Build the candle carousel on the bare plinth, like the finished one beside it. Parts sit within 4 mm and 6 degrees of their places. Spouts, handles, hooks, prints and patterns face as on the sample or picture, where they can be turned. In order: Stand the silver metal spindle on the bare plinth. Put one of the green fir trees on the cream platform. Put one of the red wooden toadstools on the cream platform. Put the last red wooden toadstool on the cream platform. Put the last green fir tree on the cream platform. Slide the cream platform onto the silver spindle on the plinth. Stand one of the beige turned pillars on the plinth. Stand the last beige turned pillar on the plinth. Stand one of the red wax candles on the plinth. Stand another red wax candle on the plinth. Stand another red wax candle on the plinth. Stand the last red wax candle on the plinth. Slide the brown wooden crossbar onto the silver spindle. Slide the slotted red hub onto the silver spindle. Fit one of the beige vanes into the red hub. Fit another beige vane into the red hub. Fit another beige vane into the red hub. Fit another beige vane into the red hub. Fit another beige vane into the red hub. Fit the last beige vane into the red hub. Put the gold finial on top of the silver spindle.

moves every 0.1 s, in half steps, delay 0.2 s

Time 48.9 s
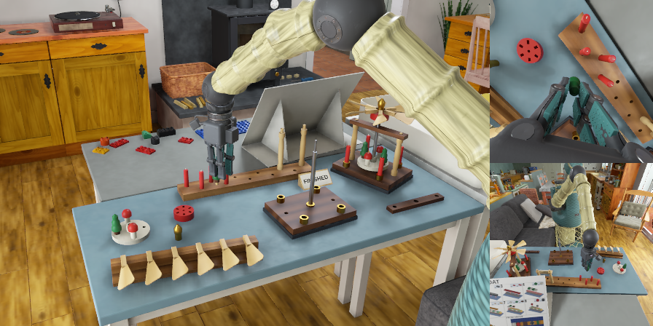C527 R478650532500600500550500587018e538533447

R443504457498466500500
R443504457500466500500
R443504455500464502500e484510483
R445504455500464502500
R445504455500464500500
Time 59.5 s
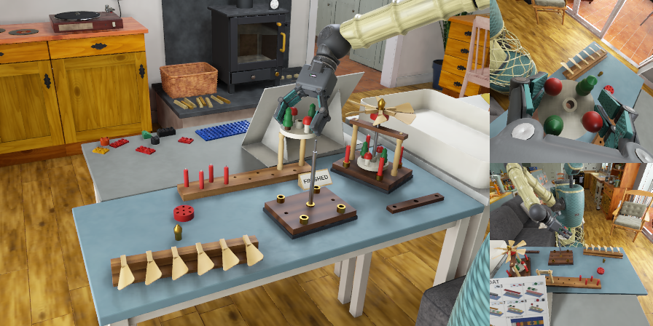C527 R534606516459573445419499559087e651518485

R511528504e506508507
R502516500502500500500e498502502
hold
hold
hold
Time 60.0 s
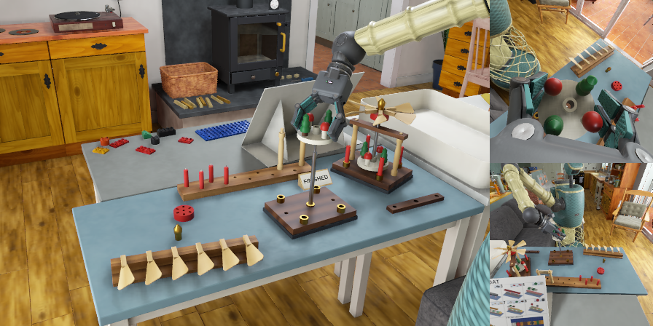C527 R540613518460573445418500558087e653521487

hold
hold
R500510498
R500524500
R500528500
R500526500
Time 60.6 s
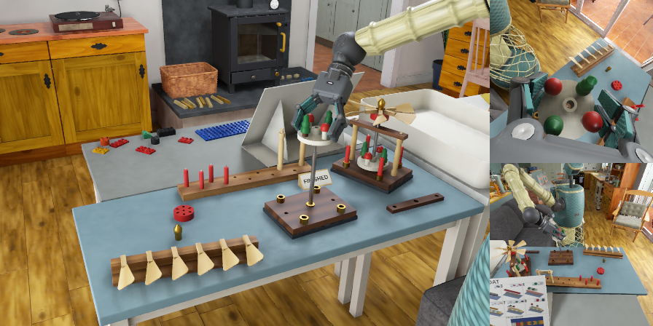C527 R540614517461574445418500558087e653521488

R500526498
R500524498
R500520500
R500514500
R500506498
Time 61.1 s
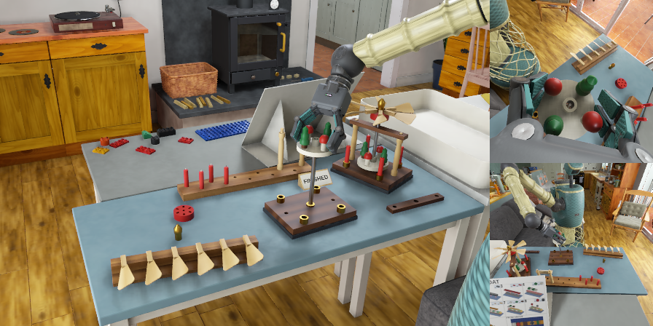C527 R540622518460573445418500558087e652524491

hold
hold
hold
R500512498
R500528498
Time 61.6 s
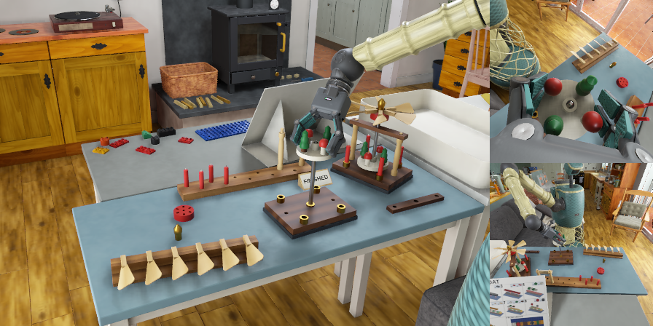C527 R540623518460573445418500558087e652525491

R500548500
R500564500e487522523
R500572498e483526526
R500572500e485530526
R502572500
